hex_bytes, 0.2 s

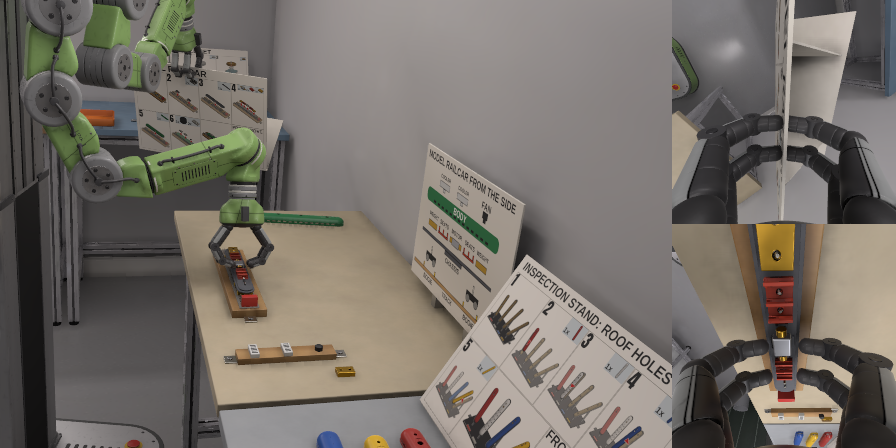R -144 635 1478, 6 96 -28, 97 1 25, 29, tips 18 -22 131, 18 23 131, -18 21 130, -18 -21 130. L -397 353 2208, 8 94 33, 21 -34 92, 0, tips 18 6 130, 18 -8 129, -18 -9 129, -18 6 130. Base. Camera 681, 3 33 94, 100 -9 0

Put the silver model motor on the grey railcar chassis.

7F68007E3800800800C83800800800800800800800800800800800800800800800800800800FFF800800800800800800800800800800800800800800800
